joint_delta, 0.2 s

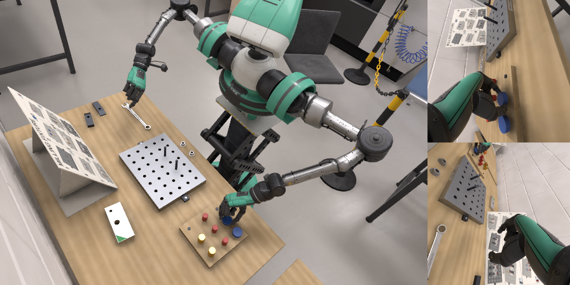R joints 57 101 -60 133 99 -21 -49, 444 -263 159, 57 -3 -82, 36 90 22, 32, tips 15 14 124, 15 79 125, 6 44 74, -10 40 67, -22 39 60. L joints 47 103 -71 130 61 -15 -22, 411 338 40, 46 24 -85, -52 86 -3, 17, tips 16 -25 124, 15 -70 126, 6 -44 68, -10 -40 60, -21 -40 55. Torso joints 273. Base. Camera 850 564 970, -51 -43 -75, -75 64 14

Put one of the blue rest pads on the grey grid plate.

R500501499500501501499500t500500500i500500500m500501500r500500500l500500500 L493517530513550490469485t501489498i501511498m500500497r500499497l500500499 B500500500
